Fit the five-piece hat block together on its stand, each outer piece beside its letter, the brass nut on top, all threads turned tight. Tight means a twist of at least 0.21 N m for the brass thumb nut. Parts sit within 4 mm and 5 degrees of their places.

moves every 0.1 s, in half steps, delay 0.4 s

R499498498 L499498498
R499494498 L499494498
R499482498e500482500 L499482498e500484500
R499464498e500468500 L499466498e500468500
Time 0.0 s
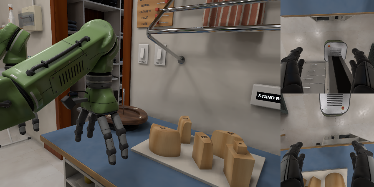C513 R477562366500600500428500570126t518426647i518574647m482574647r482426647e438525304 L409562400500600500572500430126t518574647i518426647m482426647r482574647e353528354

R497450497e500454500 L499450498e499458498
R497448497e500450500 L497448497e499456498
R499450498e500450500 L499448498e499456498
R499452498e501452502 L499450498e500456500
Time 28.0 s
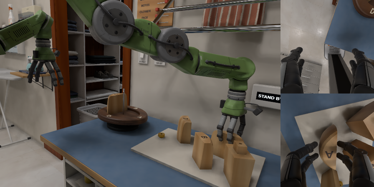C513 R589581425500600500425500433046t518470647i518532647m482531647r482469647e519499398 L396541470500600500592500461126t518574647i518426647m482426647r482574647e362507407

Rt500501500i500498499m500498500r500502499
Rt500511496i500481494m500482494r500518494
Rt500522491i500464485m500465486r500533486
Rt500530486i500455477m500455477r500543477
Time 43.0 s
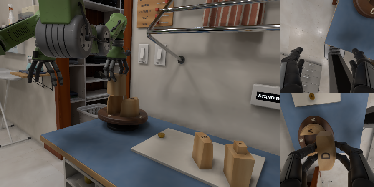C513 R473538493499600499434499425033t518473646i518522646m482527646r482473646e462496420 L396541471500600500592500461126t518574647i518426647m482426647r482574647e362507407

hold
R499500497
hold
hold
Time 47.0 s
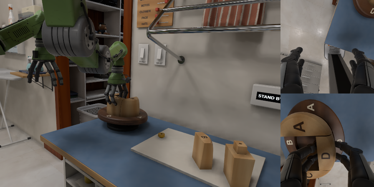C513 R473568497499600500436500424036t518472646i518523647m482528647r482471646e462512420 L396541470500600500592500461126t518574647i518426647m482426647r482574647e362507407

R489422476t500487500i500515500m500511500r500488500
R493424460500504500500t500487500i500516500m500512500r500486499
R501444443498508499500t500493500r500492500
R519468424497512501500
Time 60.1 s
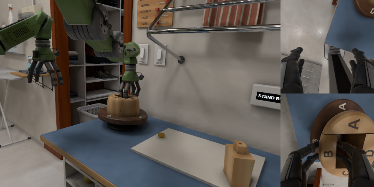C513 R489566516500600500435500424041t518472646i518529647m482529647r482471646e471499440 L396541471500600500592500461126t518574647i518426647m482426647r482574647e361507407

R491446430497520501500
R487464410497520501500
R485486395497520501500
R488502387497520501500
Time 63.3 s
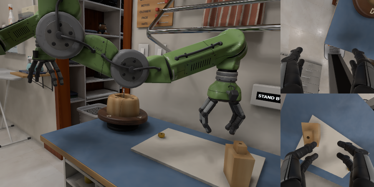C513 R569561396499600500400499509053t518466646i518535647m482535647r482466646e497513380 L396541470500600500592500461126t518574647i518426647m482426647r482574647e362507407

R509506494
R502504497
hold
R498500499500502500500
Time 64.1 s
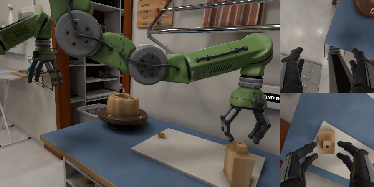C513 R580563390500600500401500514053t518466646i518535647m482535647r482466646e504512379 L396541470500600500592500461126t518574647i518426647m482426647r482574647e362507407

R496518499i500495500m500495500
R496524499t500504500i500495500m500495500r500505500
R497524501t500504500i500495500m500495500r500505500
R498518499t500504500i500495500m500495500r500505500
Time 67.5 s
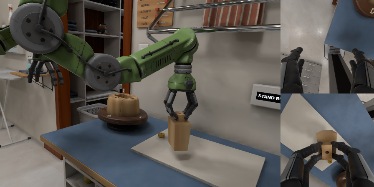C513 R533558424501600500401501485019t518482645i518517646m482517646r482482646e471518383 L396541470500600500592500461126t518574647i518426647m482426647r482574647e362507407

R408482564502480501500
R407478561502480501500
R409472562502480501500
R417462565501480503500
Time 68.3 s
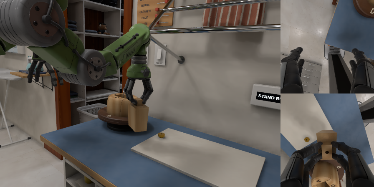C513 R494550453500600500410500457019t518482645i518517646m482517646r482482646e462514387 L396541470500600500592500461126t518574647i518426647m482426647r482574647e362507407

R480420575502480501500
R484420576502480501500
R485422578502482501500
R482428582503482499500
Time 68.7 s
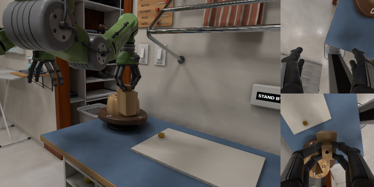C513 R486536469500600499418500443019t518482645i518517646m482517646r482482646e463503399 L396541470500600500592500461126t518574647i518426647m482426647r482574647e362507407

R481436588503482499500
R484456587503482499500
R490474582503484499500
R496494564503488499500
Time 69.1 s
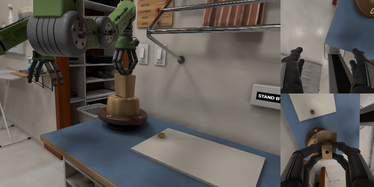C513 R483521486500600499426499433019t518482645i518517646m482517646r482482646e465488414 L396541470500600500592500461126t518574647i518426647m482426647r482574647e362507407

R502504549503492499500
R504510531
R502510518503498499500
R501510506
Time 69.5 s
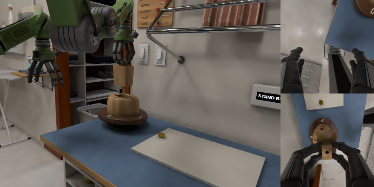C513 R480517501500600499433499426019t518482645i518517646m482517646r482482646e466481430 L396541471500600500592500461126t518574647i518426647m482426647r482574647e361507407

R502504501
hold
R499498497503500499500
R499498497
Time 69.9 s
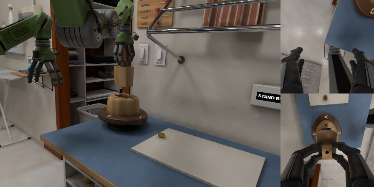C513 R481520506500600499435499424019t518482645i518517646m482517646r482482646e467482435 L396541470500600500592500461126t518574647i518426647m482426647r482574647e361507407

hold
hold
hold
hold
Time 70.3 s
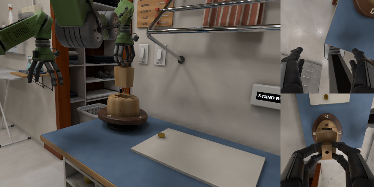C513 R481520506500600500435500424019t518482645i518517646m482517646r482482646e467483434 L396541470500600500592500461126t518574647i518426647m482426647r482574647e361507407

R501496496
hold
R501496496
R501496496
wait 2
R499500497
R499502497
R499506497
R499506497e501500498
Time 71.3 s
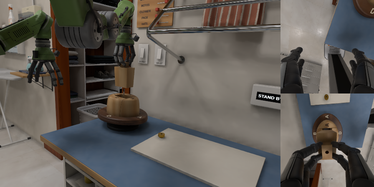C513 R481520506500600500435500424019t518482645i518517646m482517646r482482646e467483434 L396541470500600500592500461126t518574647i518426647m482426647r482574647e361507407

R499506497499500502500e501498498
R498506496e501498498
R499508494e499502497
R499508497e499502497
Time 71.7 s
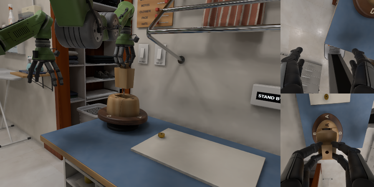C513 R481522506500600500435500424019t518482645i518517646m482517646r482482646e467484434 L396541470500600500592500461126t518574647i518426647m482426647r482574647e361507407

R499506497e501502498
R499506497e501504498
R499504497e501504498
hold
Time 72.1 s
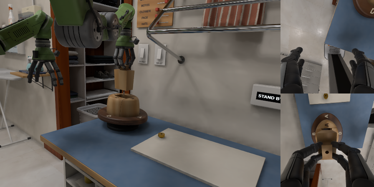C513 R481524506500600500435499424019t518482645i518517646m482517646r482482646e467484434 L396541470500600500592500461126t518574647i518426647m482426647r482574647e361507407

hold
hold
R499506497
R499516497
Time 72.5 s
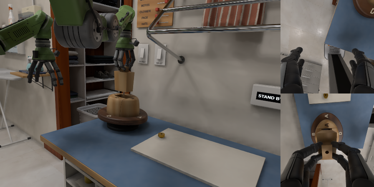C513 R481526506500600500435499424019t518482645i518517646m482517646r482482646e467485433 L396541470500600500592500461126t518574647i518426647m482426647r482574647e361507407

R499524497
R499528497
R501538496
R499546494
R499550497
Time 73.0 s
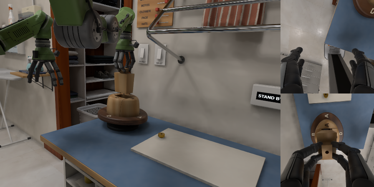C513 R481530506500600500435499424019t518482645i518517646m482517646r482482646e467487433 L396541470500600500592500461126t518574647i518426647m482426647r482574647e361507407

R499550497503500499500
R499550497
R499550497
R499548497
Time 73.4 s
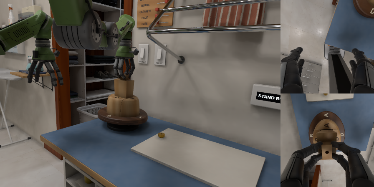C513 R481539506500600499435499424019t518482645i518517646m482517646r482482646e467493432 L396541470500600500592500461126t518574647i518426647m482426647r482574647e361507407

R499544497
R499534497
R499522497
R499516497
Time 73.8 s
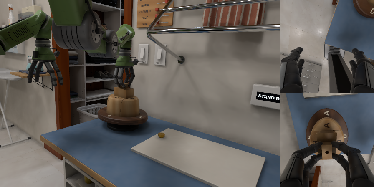C513 R481552506500600500435500424019t518482645i518517646m482517646r482482646e466500431 L396541470500600500592500461126t518574647i518426647m482426647r482574647e361507407

R499516497
R499510497
R501506496
hold
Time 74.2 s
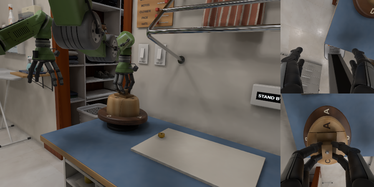C513 R481557506500600500435500424019t518482645i518517646m482517646r482482646e466503430 L396541470500600500592500461126t518574647i518426647m482426647r482574647e361507407

hold
R499500497t500514494i500478490m500478490r500522491
Rt500501500i500499500m500499500r500501500
R499498497t500499500i500501500m500501500r500499500
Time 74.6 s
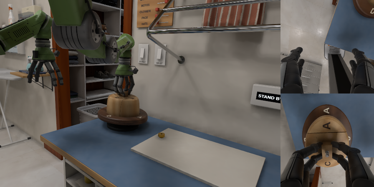C513 R481559506500600500435500424019t518482645i518517646m482517646r482482646e466504430 L396541470500600500592500461126t518574647i518426647m482426647r482574647e361507407

R499494497t500499500i500501500m500501500r500499500
R501486496t500499500i500501500m500501500r500499500
R500474493500496500500t500498500i500502500m500502500r500498500
R501454484500488500500t500495500i500506500m500507500r500495500
R503438471500480500500t500494500i500506500m500506500r500495500
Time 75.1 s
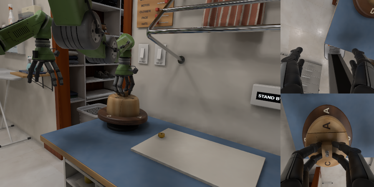C513 R481558506500600500435500424024t518479646i518520646m482520647r482479646e466504430 L396541470500600500592500461126t518574647i518426647m482426647r482574647e362507407

R506444451500472500500t500497501
R507458438497466501500
R508482429497462501500
R510502426497460501500
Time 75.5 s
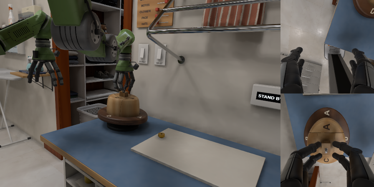C513 R482550503500600501441501420033t518475646i518524646m482524647r482476646e466501428 L396541471500600500592500461126t518574647i518426647m482426647r482574647e361507407

R513526425498460499500
R515542429498462499500
R518556435497462501500
R524562442497462501500
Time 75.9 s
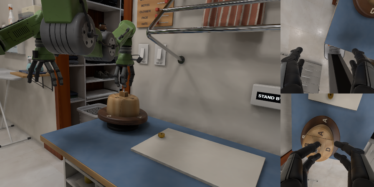C513 R484546488500600501467501406036t518474647i518526646m482526647r482474646e466502417 L396541470500600500592500461126t518574647i518426647m482426647r482574647e362507407

R535568451500462500500
R543568459500462500500
R555564467500462500500
R565558471500462500500
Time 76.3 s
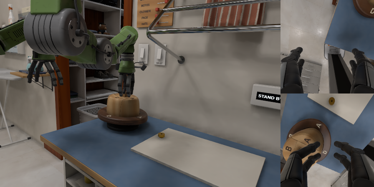C513 R489558475500600500494500400036t518474647i518526646m482526647r482474646e465509404 L396541470500600500592500461126t518574647i518426647m482426647r482574647e362507407

R576552475501462498500
R580548480501464498500
R582546484501464498500
R583544487501464498500
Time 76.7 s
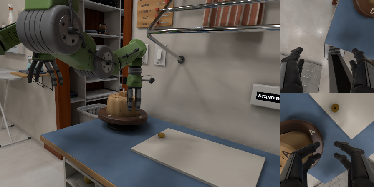C513 R501571469499600500521500402036t518474647i518526646m482526647r482474646e467513400 L396541470500600500592500461126t518574647i518426647m482426647r482574647e362507407

R574538489501466498500
R563532491501472498500
R548526493501478498500
R535522494501484498500
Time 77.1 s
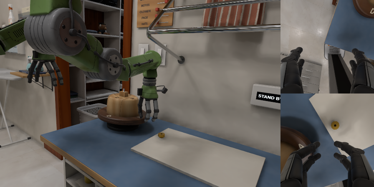C513 R518581466499600499546500411036t518474647i518526646m482526647r482474646e474514402 L396541470500600500592500461126t518574647i518426647m482426647r482574647e362507407

R521518497501488498500
R511514498
R506508499501498498500
R501506498
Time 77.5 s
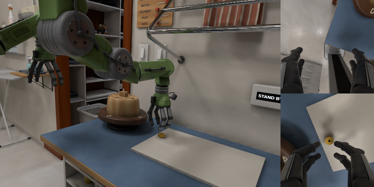C513 R528587465499600499559500419036t518474647i518526646m482526647r482474646e480514405 L396541470500600500592500461126t518574647i518426647m482426647r482574647e362507407

hold
hold
hold
hold
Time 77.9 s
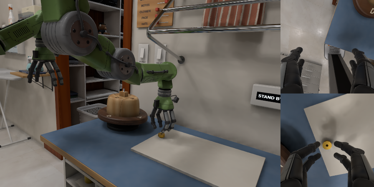C513 R529589465499600500561500420036t518474647i518526646m482526647r482474646e481514406 L396541470500600500592500461126t518574647i518426647m482426647r482574647e362507407

hold
R497498501
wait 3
R498506499t500506500i500495500m500495500r500505500
R498516499501502498500
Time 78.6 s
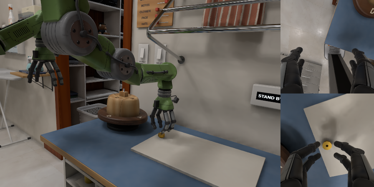C513 R529589465500600500561500420036t518474647i518526646m482526647r482474646e481514406 L396541470500600500592500461126t518574647i518426647m482426647r482574647e362507407

R498526499501504498500t500506500m500495500
R499530497500504500500t500506500i500495500m500495500r500505500
R498526499500504500500t500506500i500495500m500495500r500505500
R498516499t500506500i500495500m500495500
R498508499t500506500i500495500m500495500r500505500
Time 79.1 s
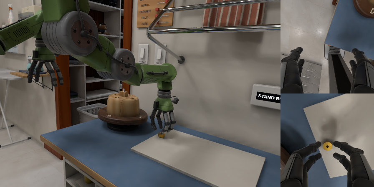C513 R529592465500600500559500420026t518480647i518522646m482522647r482478646e481515406 L396541470500600500592500461126t518574647i518426647m482426647r482574647e362507407

Rt500506500i500495500m500495500r500505500
Rt500501500i500495500m500495500r500505500
Ri500495500m500495500r500505500
Ri500499500m500500499r500505500
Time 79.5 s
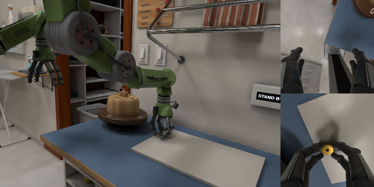C513 R529597465500600500558500419014t518487647i518516647m482516647r482483646e482516407 L396541470500600500592500461126t518574647i518426647m482426647r482574647e362507407

Ri500501500r500505500
Rt500504499i500496499m500495499r500503499
Rt500507498i500491497m500489497r500507497
Rt500505498i500492498m500491498r500504498
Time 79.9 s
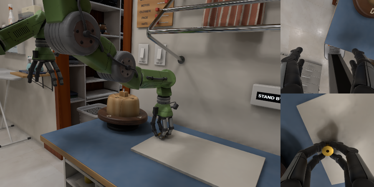C513 R529597465500600500558500419009t518488647i518512647m482513647r482488647e482516406 L396541470500600500592500461126t518574647i518426647m482426647r482574647e362507407

Rr500505497
Ri500494498m500494498
hold
R498496499
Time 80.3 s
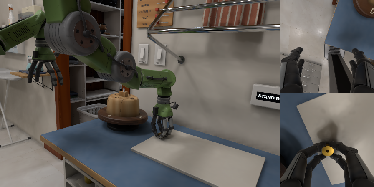C513 R529597465500600500558500419006t519489647i518512647m482512647r482489647e482516406 L396541470500600500592500461126t518574647i518426647m482426647r482574647e362507407

R498484499500498500500
R493468500500496500500
R475448502500486500500
R455436504500476500500
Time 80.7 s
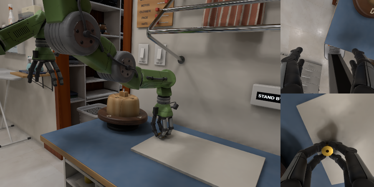C513 R529597465500600500558500419006t519489647i518511647m482512647r482489646e482516406 L396541470500600500592500461126t518574647i518426647m482426647r482574647e362507407

R438432507500468500500t500505498i500493497m500493497r500506498
R426436511500462500500t500506498m500492497r500507498
R416442515499460502500i500492496
R415448516499460502500m500492497r500508497
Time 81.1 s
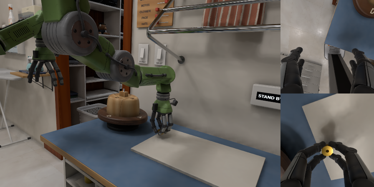C513 R524587466500600500565500424006t519489647i518511647m482512647r482489646e478515404 L396541470500600500592500461126t518574647i518426647m482426647r482574647e362507407

R417450517499460502500
R420448520499460502500
R425444523499460502500
R432438527499460502500
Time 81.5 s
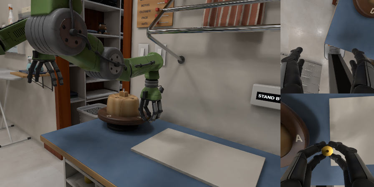C513 R510576468501600501581500442005t519489647i518511646m482511646r482489646e470513401 L396541470500600500592500461126t518574647i518426647m482426647r482574647e362507407

R442434534499460502500
R451432542499460502500
R462434554500460500500
R471438562500460500500
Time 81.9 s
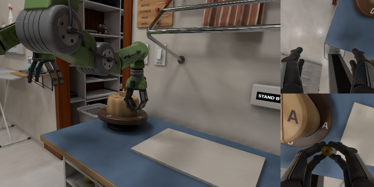C513 R495566473501600500594500467005t519490647i518511646m482511646r482489646e465508401 L396541470500600500592500461126t518574647i518426647m482426647r482574647e362507407

R477444571499460502500
R482454574500462500500
R486468572502464501500
R490482563502468501500
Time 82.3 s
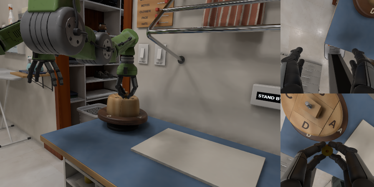C513 R485551484501600500600499499005t519490647i518511646m482511646r482489646e465500411 L396541470500600500592500461126t518574647i518426647m482426647r482574647e362507407

R494492549502476501500
R496500536503482499500
R497508522503488499500
R498512513503492499500
